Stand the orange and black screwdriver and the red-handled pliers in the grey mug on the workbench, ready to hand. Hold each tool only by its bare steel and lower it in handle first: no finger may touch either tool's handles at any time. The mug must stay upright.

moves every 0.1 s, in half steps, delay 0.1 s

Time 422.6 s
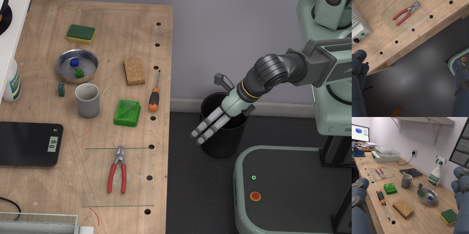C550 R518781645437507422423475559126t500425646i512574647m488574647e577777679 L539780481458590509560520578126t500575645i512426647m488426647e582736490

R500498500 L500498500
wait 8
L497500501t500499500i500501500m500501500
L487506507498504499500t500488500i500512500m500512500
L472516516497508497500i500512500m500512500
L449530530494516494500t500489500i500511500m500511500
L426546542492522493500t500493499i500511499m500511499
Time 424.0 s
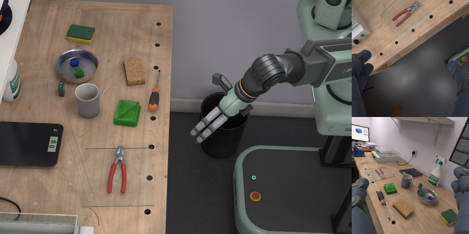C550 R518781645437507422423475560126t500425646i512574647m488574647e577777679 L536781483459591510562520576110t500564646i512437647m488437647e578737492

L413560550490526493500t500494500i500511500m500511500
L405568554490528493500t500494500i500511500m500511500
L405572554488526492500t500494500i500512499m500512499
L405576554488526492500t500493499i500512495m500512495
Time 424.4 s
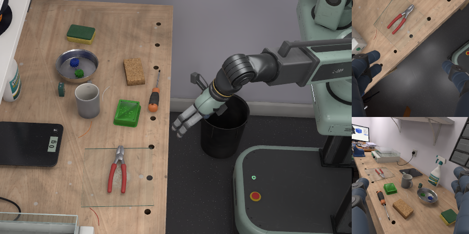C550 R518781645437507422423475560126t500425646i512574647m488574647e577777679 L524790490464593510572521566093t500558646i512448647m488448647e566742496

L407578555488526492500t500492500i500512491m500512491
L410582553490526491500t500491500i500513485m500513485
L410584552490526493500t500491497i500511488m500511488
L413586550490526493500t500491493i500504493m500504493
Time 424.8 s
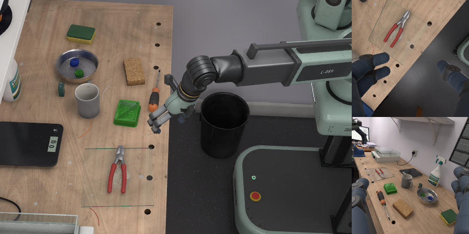C550 R518781645437507422423475560126t500425646i512574647m488574647e578777679 L506806500472595509584520551064t500548646i512466635m488466635e544755505

L415588549490528493500t500491490i500503498m500503498
L417590550490528493500t500487487
L420594548488530492500t500490495i500503499m500503499
L423596545487530489500t500492501i500508497m500508497
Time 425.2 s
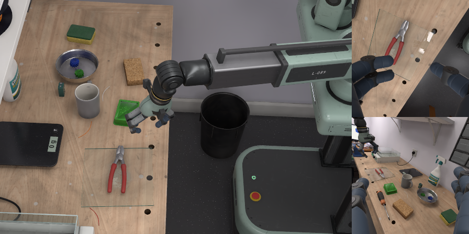C550 R518781645437507422423475560126t500425646i512574647m488574647e578777679 L493820508477597507591519537049t500536636i512470631m488470631e531763511

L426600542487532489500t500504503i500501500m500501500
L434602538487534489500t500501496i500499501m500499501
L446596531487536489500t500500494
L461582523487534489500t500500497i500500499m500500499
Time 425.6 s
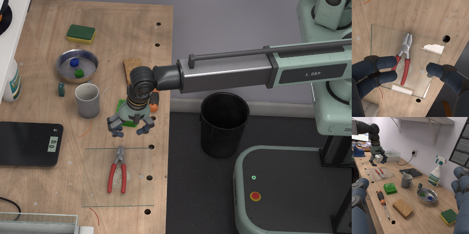C550 R518781645437507422423475560126t500425646i512574647m488574647e577777679 L479839516485599503598514515042t500532633i512473631m488473631e511780520

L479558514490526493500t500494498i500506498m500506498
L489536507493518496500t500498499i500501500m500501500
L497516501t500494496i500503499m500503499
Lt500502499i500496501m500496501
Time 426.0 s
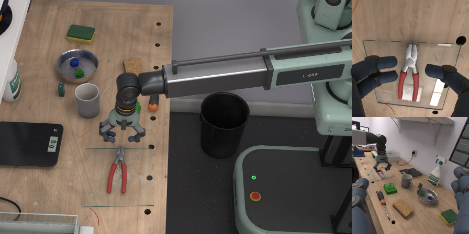C550 R518781645437507422423475560126t500425646i512574647m488574647e577777679 L475849518490599499599510500036t500528630i512475629m488475629e506787523

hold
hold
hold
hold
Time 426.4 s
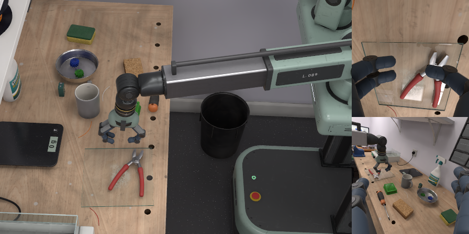C550 R518781645437507422423475560126t500425646i512574647m488574647e577777679 L475850518490599498599510498040t500530629i512472630m488472630e506787523

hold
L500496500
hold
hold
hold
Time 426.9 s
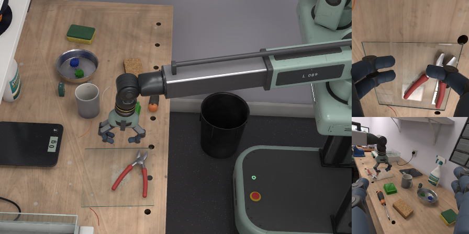C550 R518781645437507422423475559126t500425646i512574647m488574647e577777679 L475849518490599498599510498042t500530629i512472630m488472630e506787523

L509500497501504498500t500502500i500497500m500497500
L523504495499508496500
L543508488500516492500i500498500m500498500
L559512485499524489500
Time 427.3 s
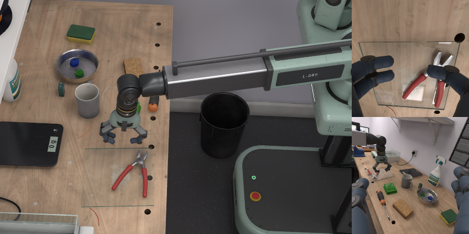C550 R518781645437507422423475559126t500425646i512574647m488574647e577777679 L477850518491600499599509495045t500532629i512469630m488469630e507787523

L568514484502526488500
L564514484502526488500
L550510488501520490500
L534506492500514492500
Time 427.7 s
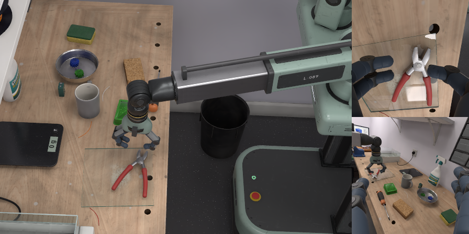C550 R518781645437507422423475559126t500425646i512574647m488574647e577777679 L488852515498600500598502481046t500532629i512469630m488469630e513789520

L518502495
hold
hold
hold
L499508502
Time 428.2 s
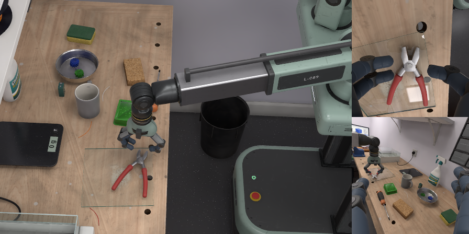C550 R518781645437507422423475559126t500425646i512574647m488574647e577777679 L491853514500600500597500476046t500532629i512469630m488469630e516790519

L501522503
L501538503499502502500
L502550501
L500550500
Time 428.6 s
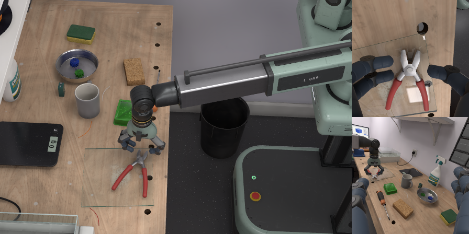C550 R518781645437507422423475559126t500425646i512574647m488574647e577777679 L492857515500600500597500476046t500532629i512469630m488469630e516793519

L500544500
L500532500
L500520500
L500510500
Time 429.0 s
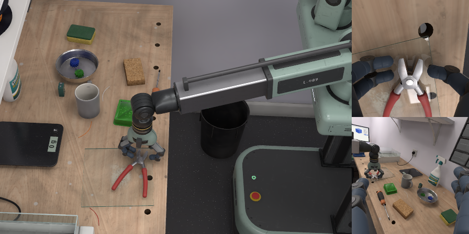C550 R518781645437507422423475560126t500425646i512574647m488574647e577777679 L492865515500600500597500475046t500532629i512469630m488469630e516800519

hold
Lt500500501
Lt500493501i500504501m500504501
hold
Li500504501m500504501
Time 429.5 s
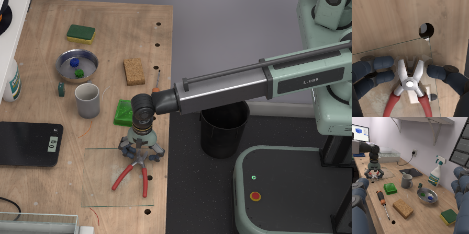C550 R518781645437507422423475560126t500425646i512574647m488574647e577777679 L491865515499600500597501475041t500529629i512471630m488471630e516800519

Lt500497500i500505500m500505500
Li500505500m500505500
Li500505500m500505500
Lt500498501i500504501m500504501
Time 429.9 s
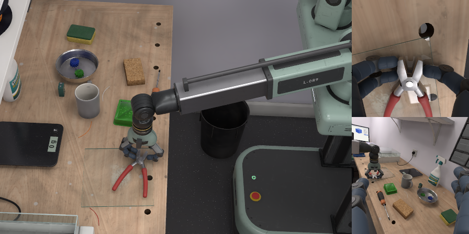C550 R518781645437507422423475560126t500425646i512574647m488574647e577778679 L491865515499600500597501475031t500525629i512476630m488477630e516800520

Lt500503501i500499501m500504501
Lm500504501
Lt500498499i500502499m500502499
Lt500490496i500508497m500507497
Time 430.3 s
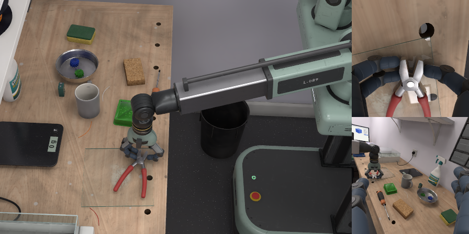C550 R518781645437507422423475560126t500425646i512574647m488574647e577777679 L491865515499600500597501475030t500526629i512478630m488481630e516800520

Lt500483492i500514494m500511494
Lt500483492i500514494m500513494
Lt500486494i500512495m500514494
Lm500514495
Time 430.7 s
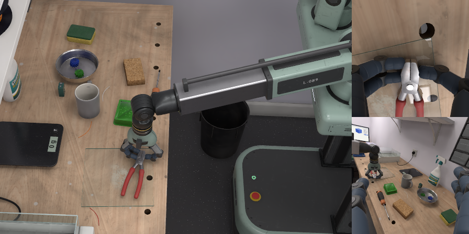C550 R518781645437507422423475560126t500425646i512574647m488574647e577777679 L491866515499600500597501475017t500518626i512486627m488483628e516801520

Lt500487494
Lt500486493i500511495m500515494
Lm500516494
hold
L499494502502498501500
L495482503506496502500
L487458507513492504500
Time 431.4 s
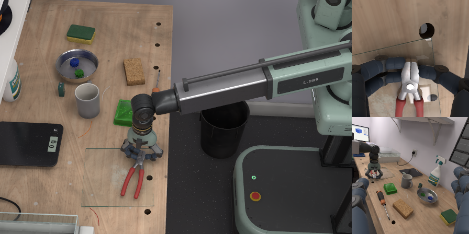C550 R518781645437507422423475560126t500425646i512574647m488574647e577777679 L491865515499600500597501476016t500518628i512486628m488484630e516800520

L477428512523486507500t500488495i500509496m500513494
L468406521530482511500t500490496i500507497m500512495
L461396530534478513500t500489495i500509496m500513493
L455394538535478515500t500486493i500510495m500515492
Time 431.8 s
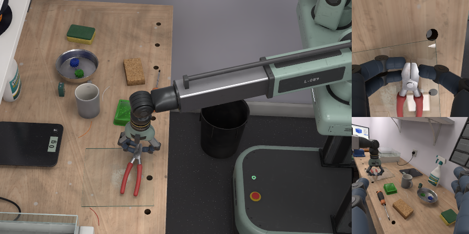C550 R518781645437507422423475559126t500425646i512574647m488574647e577777679 L487854517494599513598508485017t500519629i512486628m488484631e515789515

L452394546535478515500t500484491i500511494m500516490
L448398551537478516500
L447402555535476515500t500482490i500512495m500518489
L446406559535476515500
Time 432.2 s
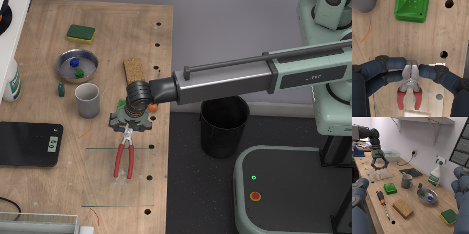C550 R518781645437507422423475560126t500425646i512574647m488574647e577777679 L480838525484594530598517499016t500519629i512487627m488484631e514780513

L445412562535478515500
L444416566537478516500
L445422569537478516500
L445426569537476516500
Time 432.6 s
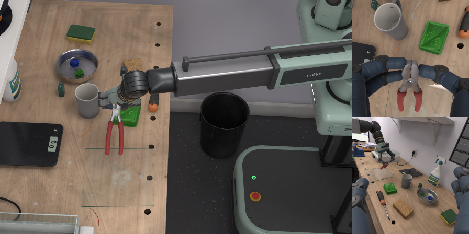C550 R518781645437507422423475559126t500425646i512574647m488574647e577777679 L470823536471584546596524517016t500518629i512487628m488484631e512773513

L446432567535476515500
L448438565535476515500
L449442564535478515500
L452448560537478516500
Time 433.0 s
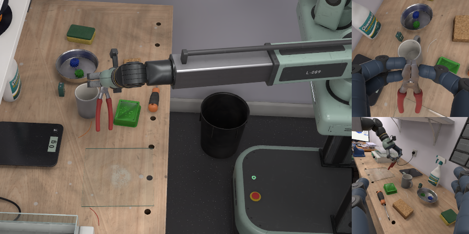C550 R518781645437507422423475560126t500425646i512574647m488574647e577777679 L460811548457569558590527536016t500518629i512487628m488484631e511770518

L455454557537478516500
L457462551537476516500
L460466548535476515500
L463472545535476515500
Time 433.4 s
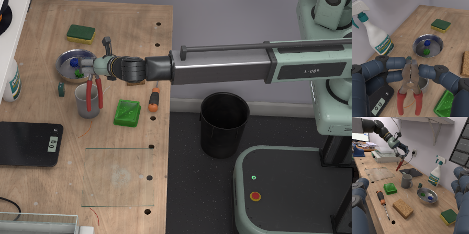C550 R518781645437507422423475560126t500425646i512574647m488574647e577777679 L451802558443551564581525553016t500518629i512487628m488484631e510772523

L467478538535478515500
L470486528537476516500
L474490521537476516500
L479496512537476516500
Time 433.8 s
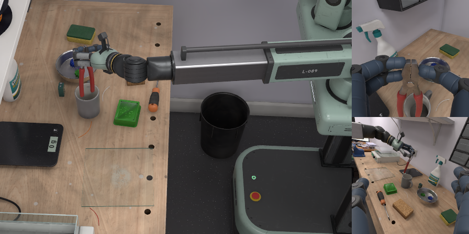C550 R518781645437507422423475560126t500425646i512574647m488574647e577777679 L444798565430532564571518568016t500518629i512487628m488484631e512779529

L484500505535478515500
L488506498534478513500
L490508491532480512500
L496510486526484510500t500483491
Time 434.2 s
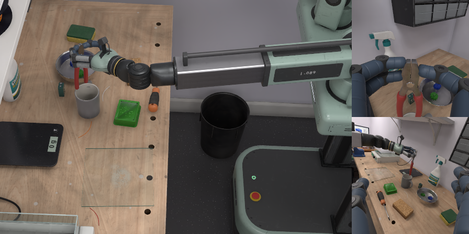C550 R518781645437507422423475560126t500425646i512574647m488574647e577777679 L441798566420512559560508580016t500518629i512487629m488484631e514789533

L498508487518488508500
L499506489511492505500
hold
hold
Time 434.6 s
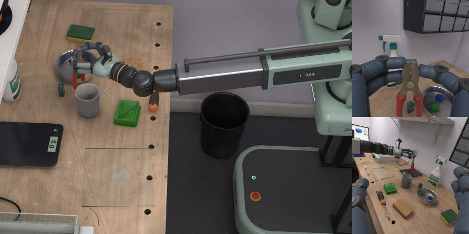C550 R518781645437507422423475559126t500425646i512574647m488574647e577777679 L440799564415500553553500585016t500518629i512487629m488484631e516796534

hold
hold
L508496496
L515498492
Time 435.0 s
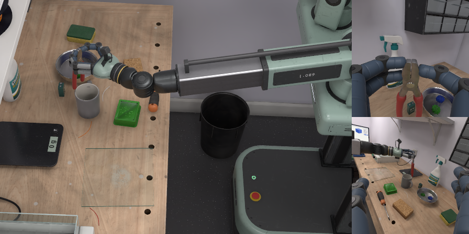C550 R518781645437507422423475560126t500425646i512574647m488574647e577777679 L440800564415500552552500585016t500519629i512487629m488484631e517796534

L528502484
L536512480
L528530484
L513548493499500497500
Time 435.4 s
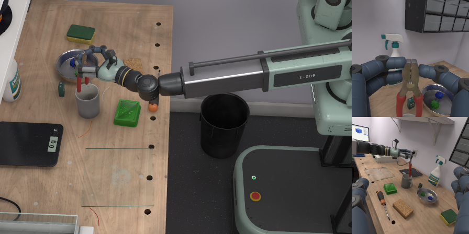C550 R518781645437507422423475559126t500425646i512574647m488574647e577777679 L445802561415500552552500585016t500519629i512487629m488484631e521798532

L494556505496500492500
L483560514492500487500
L478556518488500484500
L474554521485500483500
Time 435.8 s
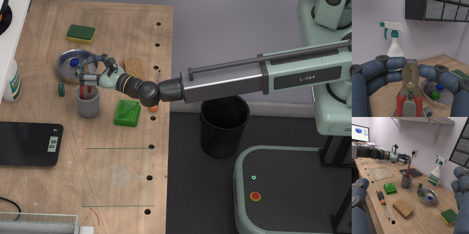C550 R518781645437507422423475560126t500425646i512574647m488574647e577777679 L443811562415505552552500585016t500519629i512487629m488484631e520803533

L473552521485500481500
L475552519486500483500
L479548514490498486500
L486542510493500489500
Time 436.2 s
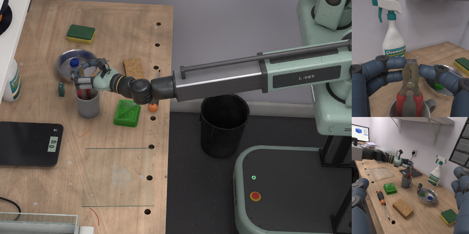C550 R518781645437507422423475560126t500425646i512574647m488574647e577777679 L439821566416518551552502585016t500519629i512487629m488484631e515804536

L492530506
L497518503497500497500
L499508502
hold
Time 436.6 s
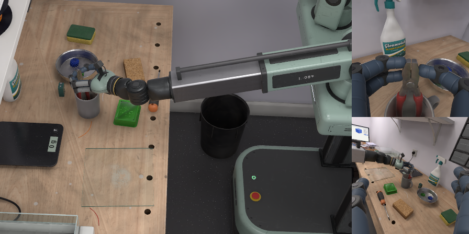C550 R518781645437507422423475560126t500425646i512574647m488574647e577777679 L437826567417522551552502585016t500519629i512487629m488484631e512807537

Lt500483491i500513492
hold
hold
L500498500
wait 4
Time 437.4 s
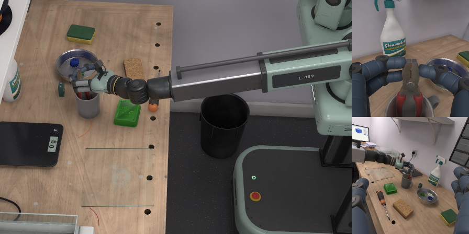C550 R518781645437507422423475560126t500425646i512574647m488574647e577778679 L437826567417523550552503585016t500519629i512487629m488484631e512807538

hold
L500498500
hold
Lt500488494i500509495m500513493
Lt500496499i500503499m500504499
Lt500501500i500499500m500499500
Lt500503500i500497500m500497500
Lt500505499i500494499m500494499
Lt500508500i500489500m500491499
Lt500506500i500491501
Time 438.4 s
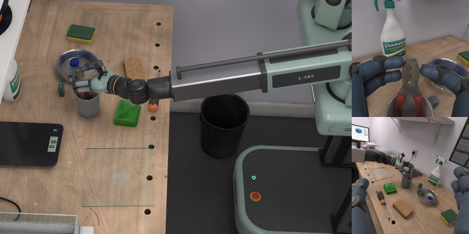C550 R518781645437507422423475560126t500425646i512574647m488574647e577777679 L437826567417523550552503585025t500523629i512483629m488480631e512807538

Lt500502500m500496500
Li500498501
Lm500501500
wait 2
L503500499t500501500i500498500m500499500
L513500492t500504500i500496500m500496500
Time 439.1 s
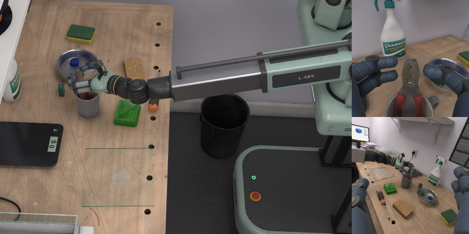C550 R518781645437507422423475560126t500425646i512574647m488574647e577777679 L437826567417523550552503585034t500526629i512475630m488475631e512807538

L526502485498502499500
L535496482489508495500
L539492483478516489500
L542486486469522486500
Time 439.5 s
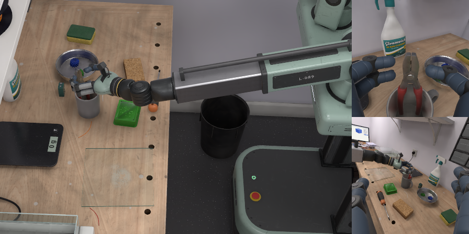C550 R518781645437507422423475559126t500425646i512574647m488574647e577777679 L440826565417524551553504585041t500530629i512472630m488471631e515806536

L544484487465524485500
L548482494463524484500
L552482502464524482500t500493500i500506500m500506500
L555484511466524483500i500510500m500510500
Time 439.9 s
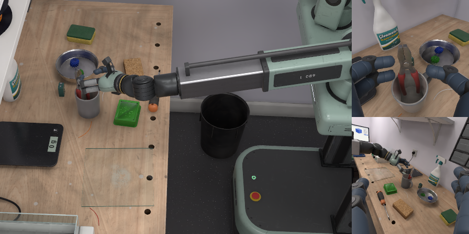C550 R518781645437507422423475560126t500425646i512574647m488574647e577777679 L448824563427541555565514575042t500530629i512471630m488471631e517796532

L559486519465524485500i500507500m500505500
L562490528465524485500i500505500m500505500
L566492535463524484500i500503500m500504500
L570494543464524482500t500499500
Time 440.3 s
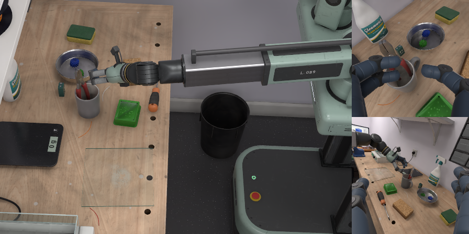C550 R518781645437507422423475559126t500425646i512574647m488574647e577777679 L460822567441561553577523559027t500523629i512479630m488479631e521783537

L574500551464526482500t500497500m500502500
L578504558466526483500t500499500i500501500m500501500
L580512565466524483500t500495498i500505499m500505498
L581518569465524485500t500498499i500501500m500502499
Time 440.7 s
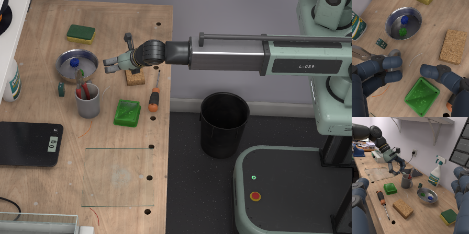C550 R518781645437507422423475559126t500425646i512574647m488574647e577777679 L471823574454575547586525544023t500522629i512481630m488481631e524777545

L582524572465524485500t500494497i500504498m500504498
L582532574465526485500t500500501i500498501m500497501
L580540573464524482500m500497501
L574548571464524482500
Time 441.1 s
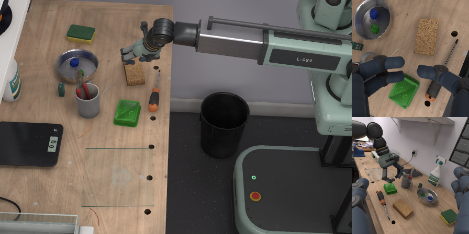C550 R518781645437507422423475560126t500425646i512574647m488574647e577777679 L488828587469589534594524523017t500518628i512484630m488484630e532775565

L569556568464524482500
L561566561465524485500
L552574554465524485500
L539574542469522486500
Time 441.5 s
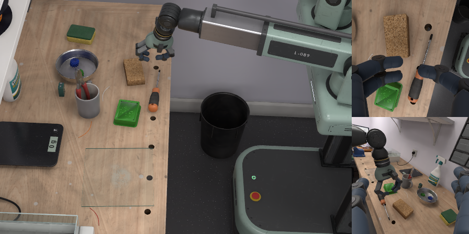C550 R518781645437507422423475560126t500425646i512574647m488574647e577777679 L498837597480596520598519507020t500519629i512482631m488482630e534778579

L526570529471520487500
L514556517478516489500
L506540508485510493500
L503522503493506496500
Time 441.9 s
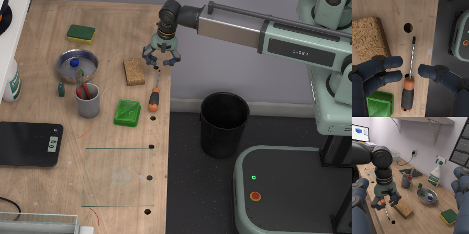C550 R518781645437507422423475560126t500425646i512574647m488574647e577777679 L504849603489599504599511492020t500519629i512482631m488481630e534787592

hold
hold
hold
L493504487t500499500
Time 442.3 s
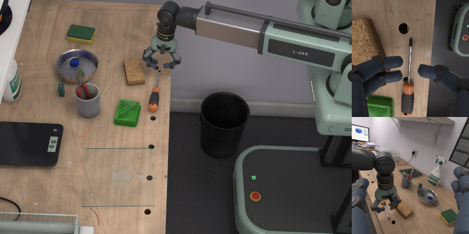C550 R518781645437507422423475560126t500425646i512574647m488574647e577777679 L504852603491600501599509489020t500519629i512482631m488481630e533789594

L490512480t500497499i500502499m500502499
L490534480t500499500i500501500m500500501
L493552487t500497499i500503499m500502499
L497558495t500494497i500505498m500505498
